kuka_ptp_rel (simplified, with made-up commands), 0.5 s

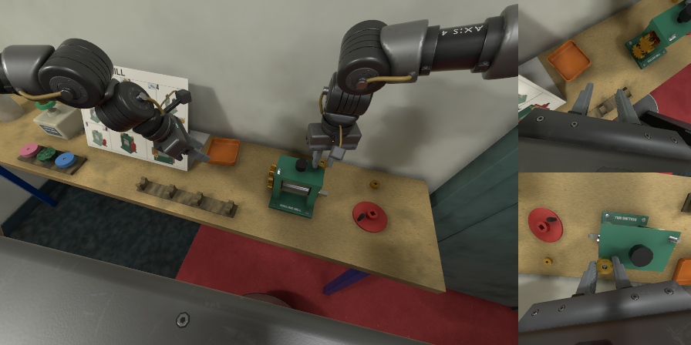R joints 108 8 -113 97 -67 15 -16, 511 -71 1026, 0 0 -100, -25 97 0, 27. L joints 101 60 -103 133 -55 -10 -69, 464 247 1046, 33 -39 -86, -76 -65 0, 41. Torso joints 798. Base. Head 12 54. Camera 120 16 1484, 57 12 -81, 21 -98 0

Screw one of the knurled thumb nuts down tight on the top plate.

R: PTP_REL {A1 -1.04, A2 0.52, A3 1.73, A4 -0.14, A5 -1.74, A6 -0.86, A7 60.07}
R: GRIP(0.0)
L: PTP_REL {A1 0.04, A2 -0.05, A3 0.01, A4 0.04, A5 -0.04, A6 -0.02, A7 0.09}
